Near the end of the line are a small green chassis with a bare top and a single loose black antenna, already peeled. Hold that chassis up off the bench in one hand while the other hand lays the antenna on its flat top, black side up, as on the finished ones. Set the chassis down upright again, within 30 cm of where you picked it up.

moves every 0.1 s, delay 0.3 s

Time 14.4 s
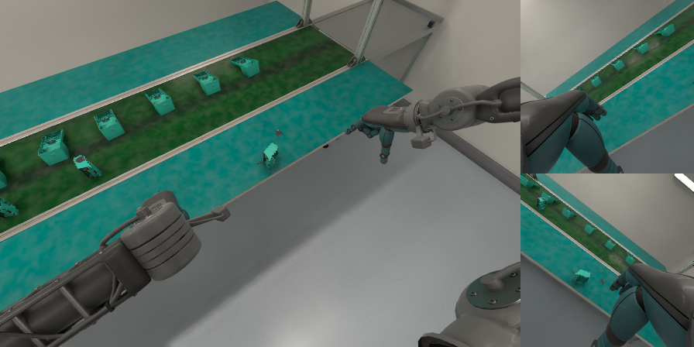C558 R570621349500600500439500579072t515488623i516605624m506544574r490540566e616509274 L460623296500600501561501420096t515512623i521394624m504394625r487393622e402584216

B494430519
B493432519
B493435519
B493440517
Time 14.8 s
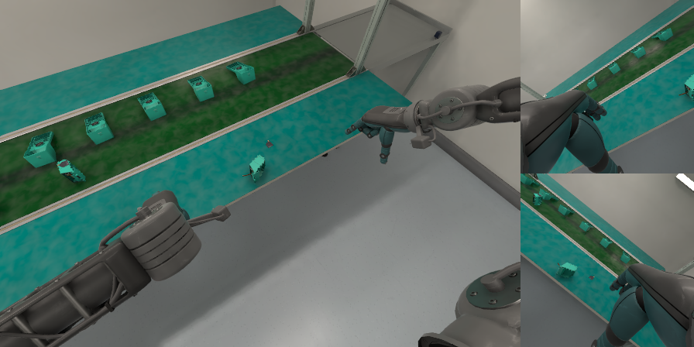C559 R575616349500600500439499579072t515488623i516605624m506544574r490540566e624504276 L466618296500600501561501420096t515512623i521394624m504394625r487393622e410580217

B493447515
B493455512
B495465510
B496475507
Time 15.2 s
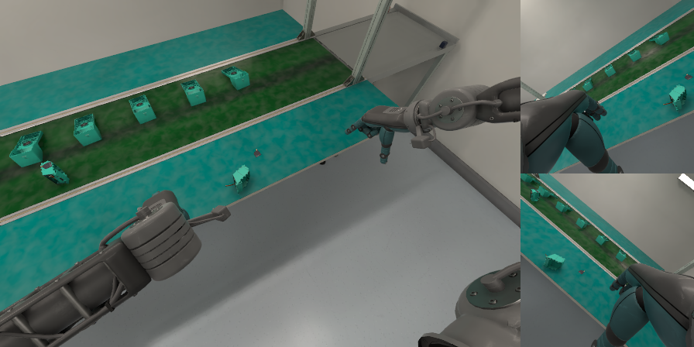C558 R570621350500600500439499579072t515488623i516605624m506544574r490540566e617509275 L461623297500600501561501421096t515512623i521394624m504394625r487393622e403584217

B497486504
hold
hold
hold
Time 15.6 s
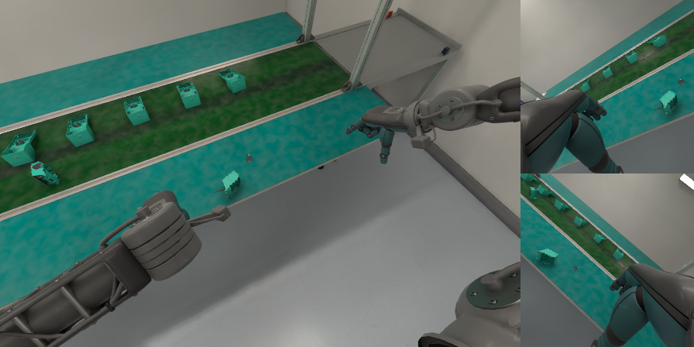C558 R562622346500600500439499579072t515488623i516605624m506544574r490540566e611510273 L453623293500600501561501421096t515512623i521394624m504394625r487393622e397585213

hold
hold
hold
hold
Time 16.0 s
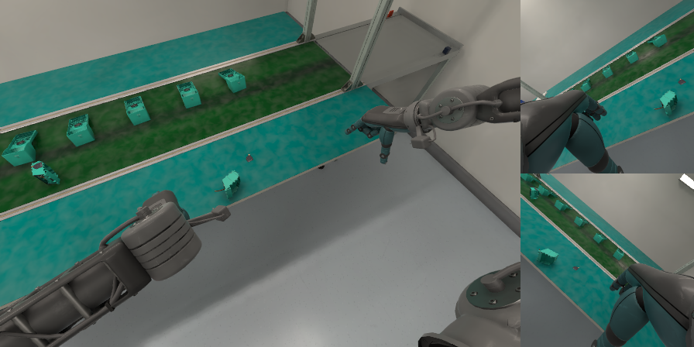C558 R562622345499600500439499579072t515488623i516605624m506544574r490540566e611510273 L452624293500600501561501421096t515512623i521394624m504394625r487393622e397585213

R500502500 L500502500
R500507500e500507500 L500507500e500507500
R500516500e500516500 L500516500e500516500
R500524500e500522501 L500524499e500523500
R500528500e499524504 L500528500e500525499
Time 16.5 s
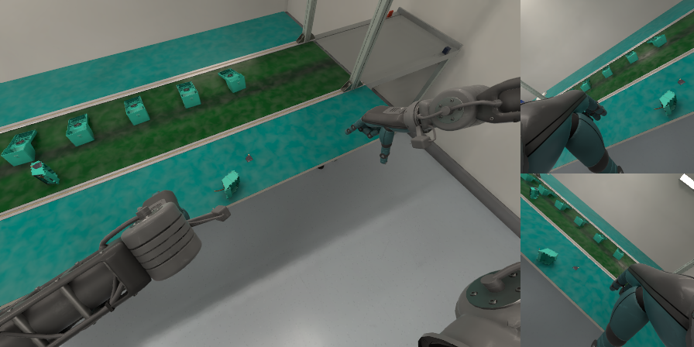C558 R567618345500600500441499581072t515488623i516605624m506544574r490540566e615506272 L457619295500600501559501419096t515512623i521394624m504394625r487393622e400581217

R500525500e499523502 L500525500e500524500
R500522500e500522500 L500522500e500523500
R500520500e500521499 L500520500e500521500
R500519500e501521498 L500519500e500520500
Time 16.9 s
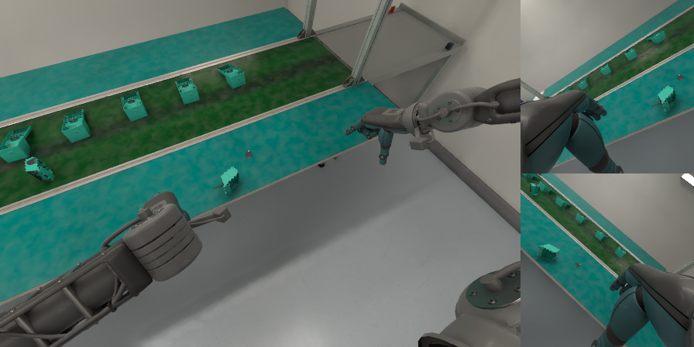C558 R567624347499600500440499580072t515488623i516605624m506544574r490540566e614511274 L456625296500600501559501419096t515512623i521394624m504394625r487393622e400586217

R500512500e501517495 L500512500e500515501
hold
R500500500
hold
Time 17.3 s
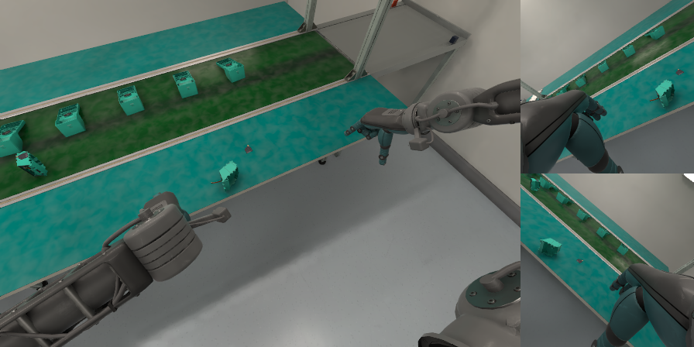C559 R567626343499600500440499580072t515488623i516605624m506544574r490540566e615512271 L457627291500600501560501420096t515512623i521394624m504394625r487393622e401588212

hold
L500501500
L500502501501500499500t500490501i500510501m500511500r500511500
L500503504502499498500t500489501i500512501m500512500r500512500
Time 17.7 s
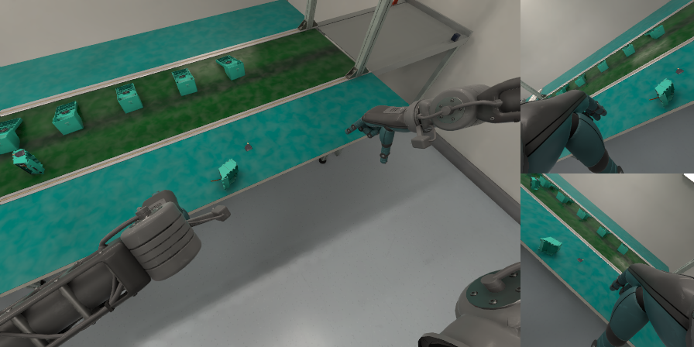C559 R570618343500600500440499580072t515488623i516605624m506544574r490540566e618506269 L460620292500600501559501420096t515512623i521394624m504394625r487393622e403581213

L499505507504497496500t500487501i500514501m500512500r500512500
L499508512508496494500t500495501i500501500m500501500
L498511516511495492500t500484501i500508501m500505500r500506500
L499513519512494490500t500496500i500503500m500505500
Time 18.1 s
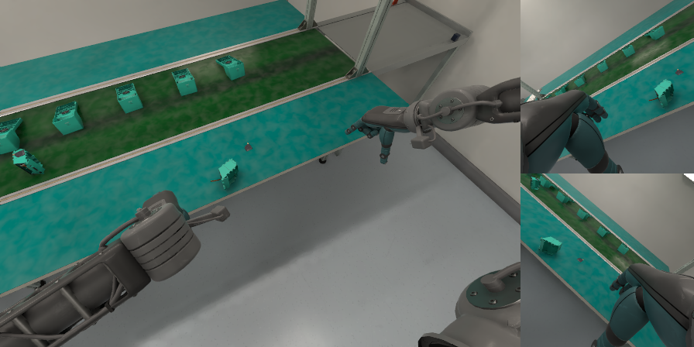C559 R570619343500600500440499580072t515488623i516605624m506544574r490540566e618506269 L460621293502600503560501420083t515502624i521405625m504404625r488404622e403583213

L499514521513493489500t500500499i500503499m500505500
L499514522514493489500t500503499i500498499m500501500
L498515521515493489500t501485499i500507500m500505500
L498515521515493488500t500499500i500501500m500501500e503519491
